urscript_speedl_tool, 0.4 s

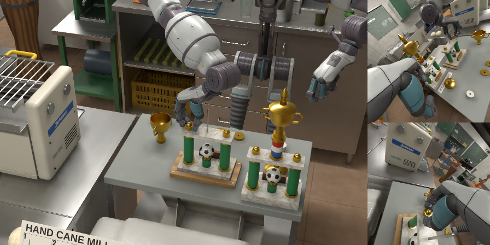R 25 1077 1490, 0 100 0, -72 0 70, 25, tips 20 35 153, 34 81 154, 9 79 154. L 461 989 1510, 1 100 0, 72 -1 69, 29, tips 24 -24 133, 24 -92 135, 9 -54 93. Base. Camera 1273, 0 58 81, 100 0 0

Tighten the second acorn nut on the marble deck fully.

speedl(in_tool([0.000, -0.002, -0.002, 0.00, 0.00, -0.01]), a=5) # right
rq_move(199) # right
set_thumb([0.002, 0.000, 0.000]) # right
set_index([0.000, -0.003, 0.000]) # right
set_middle([0.000, 0.003, 0.000]) # right
speedl(in_tool([0.000, 0.000, 0.000, 0.00, 0.00, 0.00]), a=5) # left
rq_move(191) # left
set_thumb([0.000, 0.000, 0.000]) # left
set_index([0.000, 0.000, 0.000]) # left
set_middle([0.000, 0.000, 0.000]) # left
set_base([0.000, 0.000, 0.000])
